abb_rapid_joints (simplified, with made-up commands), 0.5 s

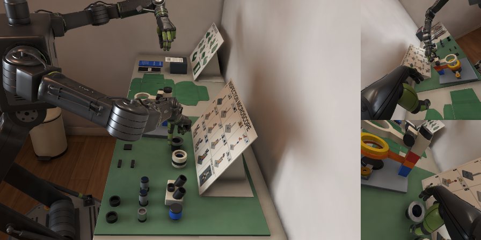R joints 78 42 -103 95 66 -35 21, 519 -116 78, -1 0 -100, 72 69 -1, 74, tips 15 2 124, 24 91 125, 6 91 125, -10 40 66, -22 39 60. L joints 88 44 -72 49 124 -92 -76, 569 291 313, 2 -18 -98, -9 98 -18, 51, tips 15 -14 124, 24 -80 125, 6 -80 125, -10 -41 66, -21 -39 59. Torso joints 437. Base. Camera 205 -1029 778, 28 79 -54, 95 -30 6
T_ROB_R: MoveAbsJ [77.9,41.6,-103.1,94.6,65.8,-34.6,20.6], v10, fine, tool0;
T_ROB_R: g_MoveTo 73.9;
T_ROB_R: Set_thumb [14.6,1.9,124.4];
T_ROB_R: Set_index [24.2,90.8,125.4];
T_ROB_R: Set_middle [6.0,90.9,124.9];
T_ROB_R: Set_ring [-10.0,40.0,66.1];
T_ROB_R: Set_little [-21.5,39.1,59.7];
T_ROB_L: MoveAbsJ [88.0,44.4,-71.8,49.5,124.5,-91.5,-75.7], v10, fine, tool0;
T_ROB_L: g_MoveTo 50.7;
T_ROB_L: Set_thumb [15.2,-13.9,124.2];
T_ROB_L: Set_index [23.6,-79.7,125.0];
T_ROB_L: Set_middle [6.4,-79.6,125.4];
T_ROB_L: Set_ring [-9.8,-40.7,66.2];
T_ROB_L: Set_little [-21.3,-38.7,59.3];
Set_torso [437.4];
Set_base [0.0,0.0,0.0];

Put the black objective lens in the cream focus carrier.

T_ROB_R: MoveAbsJ [75.8,40.8,-103.2,92.7,64.4,-32.7,20.3], v40, fine, tool0;
T_ROB_R: g_MoveTo 72.8;
T_ROB_R: Set_thumb [14.6,3.9,124.4];
T_ROB_R: Set_index [24.2,88.9,125.3];
T_ROB_R: Set_middle [6.0,89.0,124.9];
T_ROB_R: Set_ring [-10.0,39.9,65.5];
T_ROB_R: Set_little [-20.8,39.2,59.2];
T_ROB_L: g_MoveTo 50.8;
T_ROB_L: Set_thumb [15.2,-14.0,124.3];
T_ROB_L: Set_index [23.7,-79.5,125.0];
T_ROB_L: Set_middle [6.4,-79.3,125.4];
T_ROB_L: Set_ring [-9.8,-40.7,66.4];
T_ROB_L: Set_little [-20.6,-38.8,58.9];
Set_base [0.1,-0.1,0.0];
